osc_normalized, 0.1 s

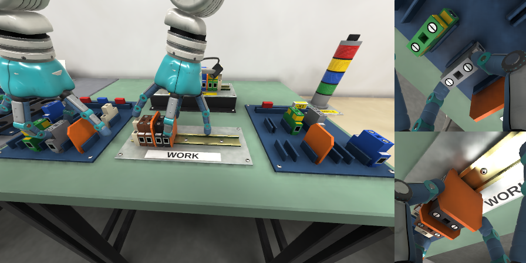R 409 95 45, -1 24 -97, -100 -6 0, 51, tips 0 -30 122, 76 0 122, 0 35 122, -75 0 122. L 360 315 49, -2 24 -97, 100 7 0, 34, tips 0 24 122, 93 0 111, 0 -24 122, -95 0 109. Base. Head 7 36. Camera 162 11 206, 80 10 -59, 13 -99 0

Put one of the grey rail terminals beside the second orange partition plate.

[0.001, 0.000, 0.033, 0.000, 0.000, 0.000, 0.43, 0.000, 0.000, 0.000, 0.000, 0.000, 0.000, 0.000, -0.006, -0.003, 0.000, 0.000, 0.000, 0.000, -0.001, 0.030, 0.000, 0.000, 0.000, 0.71, 0.000, -0.014, -0.017, -0.013, 0.000, 0.013, 0.000, 0.018, -0.027, 0.016, 0.000, 0.011, 0.000, 0.000, 0.000, 0.000, 0.000]
